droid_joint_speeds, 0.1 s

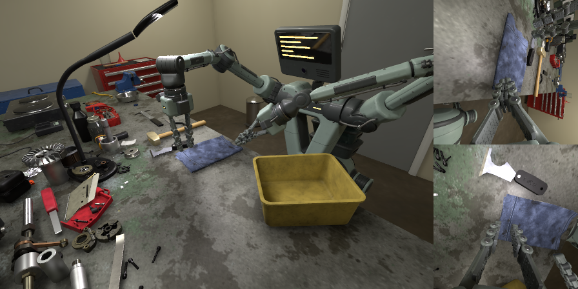R joints 128 8 -128 49 -43 94 -59, 661 -89 975, 0 0 -100, -100 2 0, 24. L joints -29 140 47 127 -62 20 -77, 486 -12 947, 40 -65 -64, 34 -54 76, 0. Torso joints 218. Camera 928 491 1316, -49 -72 -49, -80 60 -8

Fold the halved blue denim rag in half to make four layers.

[-0.01, 0.09, -0.01, 0.20, -0.04, -0.13, 0.05, 0.80, -0.02, 0.06, -0.02, -0.02, -0.02, -0.05, 0.03, 1.00, -0.001]
